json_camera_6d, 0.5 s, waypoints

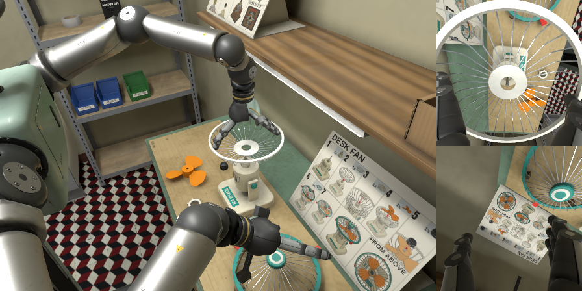R 170 221 671, 81 33 49, -53 2 85, 126, tips 0 -75 145, 23 74 147, 0 74 147, -23 74 147. L 84 -16 937, 9 79 60, -92 30 -25, 126, tips 0 98 128, 23 -100 131, 0 -101 129, -23 -100 131. Base. Camera 850, -10 -79 -61
{"right": {"position": [0.170, 0.221, 0.671], "rotation": [-0.274, 0.944, -0.187, -0.525, 0.016, 0.851], "gripper": 0.126, "thumb": [0.000, -0.075, 0.145], "index": [0.023, 0.074, 0.147], "middle": [0.000, 0.074, 0.147], "ring": [-0.023, 0.074, 0.147]}, "left": {"position": [0.084, -0.016, 0.937], "rotation": [0.376, 0.535, -0.757, -0.922, 0.295, -0.249], "gripper": 0.126, "thumb": [0.000, 0.098, 0.128], "index": [0.023, -0.100, 0.131], "middle": [0.000, -0.101, 0.129], "ring": [-0.023, -0.100, 0.131]}, "base": [0.000, 0.000, 0.000]}

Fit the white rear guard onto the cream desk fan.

{"right": {"position": [0.169, 0.220, 0.671], "rotation": [-0.274, 0.943, -0.188, -0.525, 0.017, 0.851], "gripper": 0.126, "thumb": [0.000, -0.075, 0.145], "index": [0.023, 0.074, 0.147], "middle": [0.000, 0.074, 0.147], "ring": [-0.023, 0.074, 0.147]}, "left": {"position": [0.082, -0.008, 0.960], "rotation": [0.376, 0.537, -0.755, -0.923, 0.288, -0.255], "gripper": 0.126, "thumb": [0.000, 0.119, 0.105], "index": [0.023, -0.113, 0.112], "middle": [0.000, -0.102, 0.128], "ring": [-0.023, -0.113, 0.112]}, "base": [0.000, 0.000, 0.000]}
